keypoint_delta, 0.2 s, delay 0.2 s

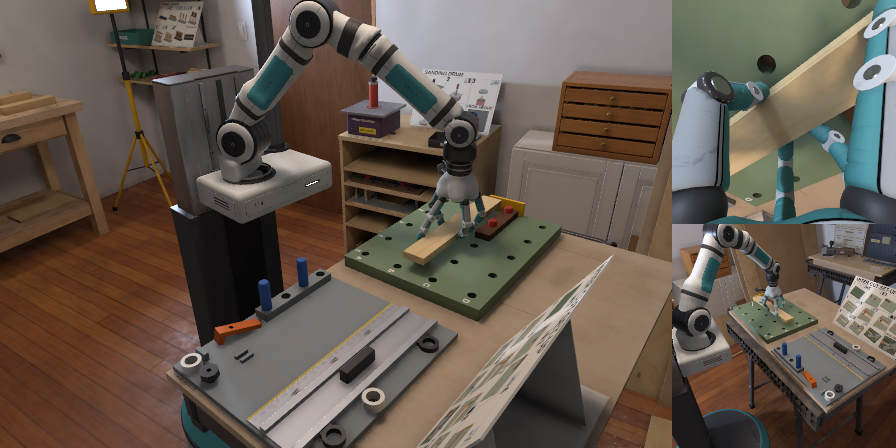R 268 590 1106, 0 100 3, 74 2 -67, 54, tips 0 -36 146, 103 -35 138, 20 28 146, -19 29 146, -97 -35 140. Base. Camera 1523, -2 46 89, 100 5 0

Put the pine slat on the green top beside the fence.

R494510500522501489499497508t500529485i498502502m496476489r498471489l505505504
